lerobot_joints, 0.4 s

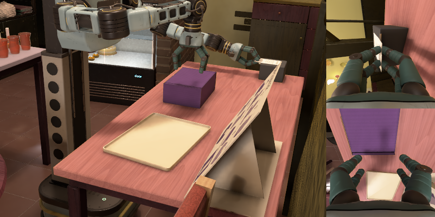R joints 94 30 -85 87 93 -97 57, 510 -111 939, 0 0 -100, 100 1 0, 79, tips 18 -48 131, 19 48 131, -19 48 131, -19 -48 131. L joints 25 55 -32 85 4 -18 57, 678 405 858, 97 1 -25, -25 -1 -97, 0, tips 19 6 130, 19 -5 130, -19 -5 131, -19 6 130. Torso joints 611. Base. Camera 924 -1469 1366, -33 86 -39, 93 37 3
{"right_j1.pos": 94.3, "right_j2.pos": 30.2, "right_j3.pos": -85.0, "right_j4.pos": 87.1, "right_j5.pos": 93.2, "right_j6.pos": -97.3, "right_j7.pos": 56.8, "right_grip.pos": 71, "right_thumb_x.pos": 18.5, "right_thumb_y.pos": -47.6, "right_thumb_z.pos": 130.9, "right_index_x.pos": 18.6, "right_index_y.pos": 48.0, "right_index_z.pos": 131.0, "right_middle_x.pos": -18.6, "right_middle_y.pos": 47.7, "right_middle_z.pos": 130.8, "right_ring_x.pos": -18.6, "right_ring_y.pos": -48.0, "right_ring_z.pos": 130.9, "left_j1.pos": 25.2, "left_j2.pos": 54.9, "left_j3.pos": -32.5, "left_j4.pos": 85.4, "left_j5.pos": 4.1, "left_j6.pos": -17.8, "left_j7.pos": 57.3, "left_grip.pos": 0, "left_thumb_x.pos": 18.6, "left_thumb_y.pos": 5.9, "left_thumb_z.pos": 130.1, "left_index_x.pos": 18.6, "left_index_y.pos": -5.4, "left_index_z.pos": 130.4, "left_middle_x.pos": -18.6, "left_middle_y.pos": -5.4, "left_middle_z.pos": 131.0, "left_ring_x.pos": -18.6, "left_ring_y.pos": 6.0, "left_ring_z.pos": 130.2, "t1.pos": 610.6, "forward.pos": 0.0, "left.pos": 0.0, "turn_left.pos": 0.0}

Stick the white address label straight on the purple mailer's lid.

{"right_j1.pos": 94.3, "right_j2.pos": 30.2, "right_j3.pos": -85.0, "right_j4.pos": 87.2, "right_j5.pos": 93.2, "right_j6.pos": -97.3, "right_j7.pos": 56.9, "right_grip.pos": 71, "right_thumb_x.pos": 18.4, "right_thumb_y.pos": -47.8, "right_thumb_z.pos": 130.9, "right_index_x.pos": 18.6, "right_index_y.pos": 48.6, "right_index_z.pos": 130.8, "right_middle_x.pos": -18.6, "right_middle_y.pos": 48.8, "right_middle_z.pos": 130.6, "right_ring_x.pos": -18.6, "right_ring_y.pos": -48.4, "right_ring_z.pos": 130.9, "left_j1.pos": 24.4, "left_j2.pos": 56.0, "left_j3.pos": -28.5, "left_j4.pos": 89.2, "left_j5.pos": 2.8, "left_j6.pos": -18.5, "left_j7.pos": 58.1, "left_grip.pos": 0, "left_thumb_x.pos": 18.4, "left_thumb_y.pos": -6.9, "left_thumb_z.pos": 123.2, "left_index_x.pos": 18.6, "left_index_y.pos": 16.5, "left_index_z.pos": 117.4, "left_middle_x.pos": -18.6, "left_middle_y.pos": 17.0, "left_middle_z.pos": 117.8, "left_ring_x.pos": -18.6, "left_ring_y.pos": -12.9, "left_ring_z.pos": 118.4, "t1.pos": 610.5, "forward.pos": 0.0, "left.pos": 0.0, "turn_left.pos": 0.0}
